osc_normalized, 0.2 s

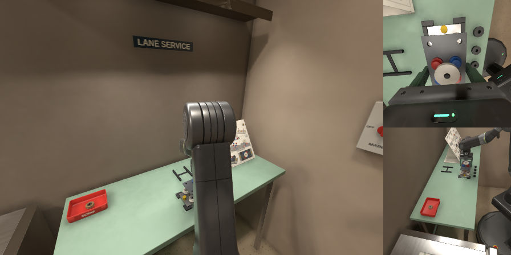R 520 164 72, 0 0 -100, -67 -75 0, 87. Base. Camera -79 28 606, 90 27 -35, 29 -96 0

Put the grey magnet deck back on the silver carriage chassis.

[0.000, 0.001, -0.039, 0.000, 0.000, 0.000, -0.41, 0.000, 0.000, 0.000]
